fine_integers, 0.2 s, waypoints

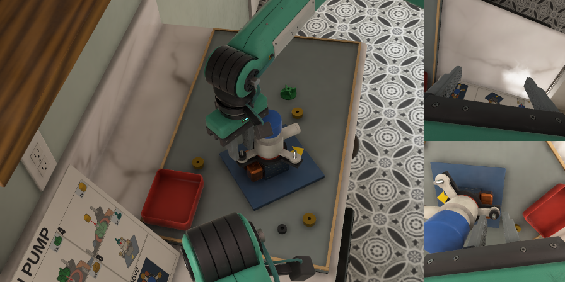R 601 -187 118, -1 1 -100, 69 72 0, 27. L 574 184 210, 0 0 -100, 0 100 0, 110. Base. Camera 495 464 980, 15 -60 -78, -99 -11 -10
60129,-18700,11801,-11628,-29096,-42,2653,57371,18434,20984,5,-31395,-9,11000,0,0,0

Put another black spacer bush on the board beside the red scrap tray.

60091,-18714,10620,-11627,-29109,-61,2652,57370,18438,20979,5,-31405,-12,11000,-9,1,3
